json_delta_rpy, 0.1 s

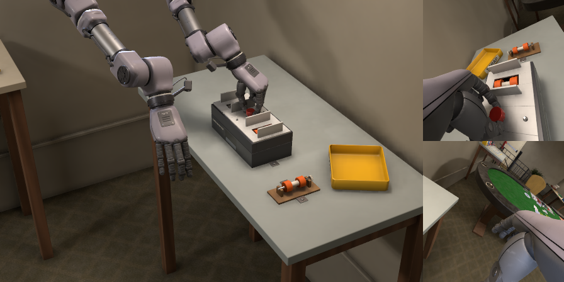R 621 44 166, 0 0 -100, 100 0 0, 96, tips 15 -12 123, 26 105 124, 5 106 125, -16 106 122, -40 102 103. L 374 344 104, 0 -1 -100, -78 -62 1, 9, tips 14 -29 124, 22 -62 126, 5 -45 63, -12 -42 56, -28 -40 51. Base. Camera 1946 -332 1124, -79 28 -55, 35 94 -2

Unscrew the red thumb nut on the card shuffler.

{"left": {"position": {"x": 0.3, "y": -0.2, "z": 0.0}, "rotation": {"roll": 0.0, "pitch": 0.4, "yaw": 12.8}, "grip": 0.00}}
